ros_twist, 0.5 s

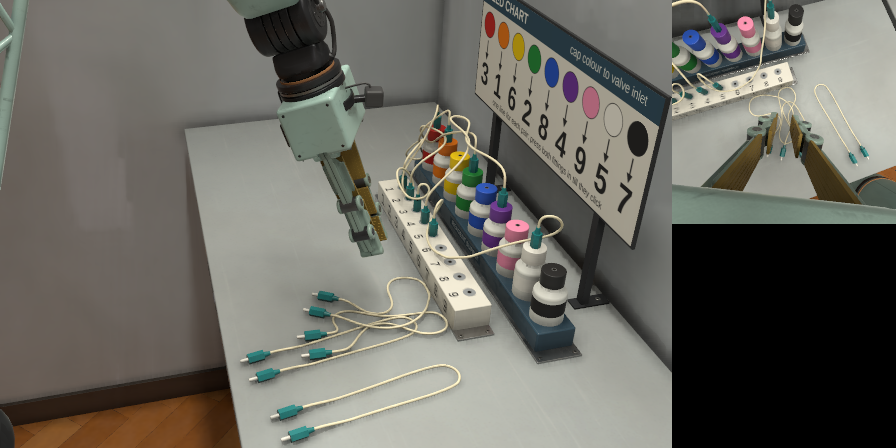R 355 -546 1006, -14 -31 -94, -90 43 -1, 27. Base. Camera -559 -277 1630, 82 -19 -54, -24 -97 -1

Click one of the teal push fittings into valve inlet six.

twist: {linear: {x: 0.025, y: 0.103, z: -0.081}, angular: {x: 0.54, y: -0.32, z: -0.25}}
gripper: {position: 0.027}
cmd_vel: {linear: {x: 0.000, y: 0.000}, angular: {z: 0.000}}
